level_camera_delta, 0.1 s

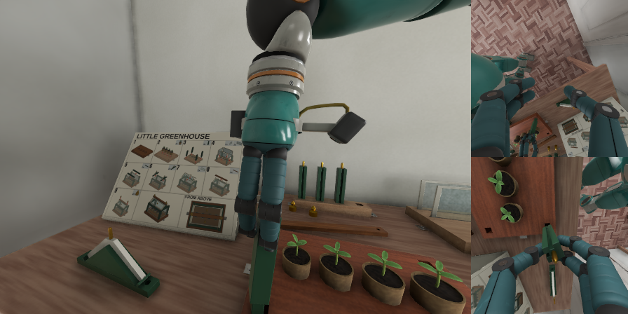R 32 106 173, -7 100 -5, -33 -6 -94, 8, tips 0 -12 143, 12 19 145, -12 7 143. L -314 -65 5, 0 100 -1, -60 0 80, 45, tips 0 32 146, 12 -31 147, -12 -31 147. Base. Head -22 8. Camera 247, 0 14 99, 100 0 0

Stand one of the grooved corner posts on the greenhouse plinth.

R501506500500500500492t500520490i500472487m500498499 L500500500500500500501t500500500i500499500m500500500 B500500500
